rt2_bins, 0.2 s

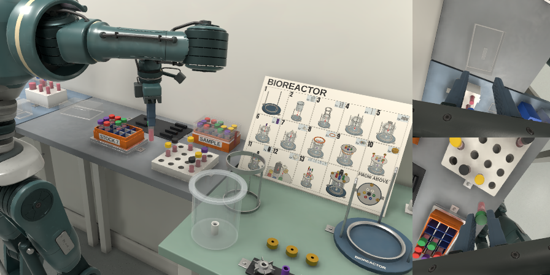R 300 -268 148, 0 0 -100, -71 -70 -1, 19. L 467 216 202, 0 0 -100, -99 -16 0, 40. Base. Camera -475 -871 578, 79 42 -44, 49 -87 5

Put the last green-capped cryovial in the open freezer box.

0 134 170 129 128 128 128 220 128 128 128 128 128 128 163 128 128 128
